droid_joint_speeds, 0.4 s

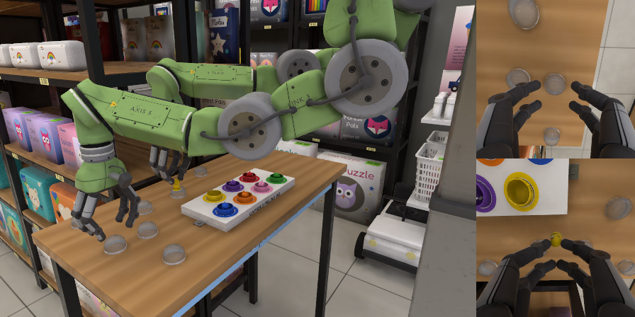R joints -39 23 48 23 142 111 92, 525 144 85, 6 0 -100, -1 100 0, 14, tips 18 -14 147, 18 16 147, -18 8 144, -18 -7 145. L joints 22 -15 67 49 44 -126 -68, 470 358 56, 0 0 -100, 0 100 0, 47, tips 18 31 147, 18 -31 146, -18 -31 146, -18 31 147. Torso joints 758. Base. Camera -101 649 403, 59 -74 -33, -79 -62 -2

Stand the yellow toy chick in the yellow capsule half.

[-0.01, -1.11, 0.83, 0.51, -0.20, 0.35, -0.20, 1.00, 0.000, 0.000, 0.000, 0.000, 0.000, 0.000, 0.000, 0.000, 0.000, 0.000, 0.000, 0.000, 0.00, 0.03, -0.02, -0.02, 0.00, 0.01, -0.01, 0.63, 0.000, 0.000, 0.000, 0.000, 0.000, 0.000, 0.000, 0.000, 0.000, 0.000, 0.000, 0.000, 0.000, 0.000, 0.000, 0.000]
